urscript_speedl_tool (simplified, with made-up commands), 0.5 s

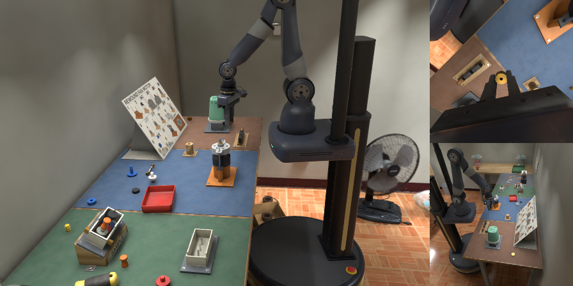R 37 524 1421, 0 100 1, -50 1 -86, 23. Base. Camera 668, -2 40 92, 100 5 0

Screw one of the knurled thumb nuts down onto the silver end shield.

speedl(in_tool([0.072, 0.217, -0.052, 0.01, 0.00, -0.84]), a=5)
rq_move(255)
set_base([0.000, 0.000, 0.000])
